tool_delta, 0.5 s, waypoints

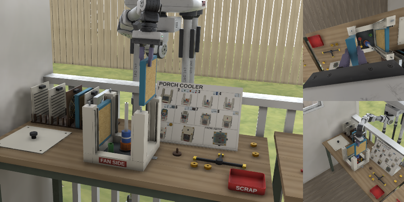R -15 241 1305, -5 98 -17, -96 0 28, 22. Base. Camera 658, 1 29 96, 100 -3 0

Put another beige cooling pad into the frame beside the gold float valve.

R498500507500500500495 B500500500
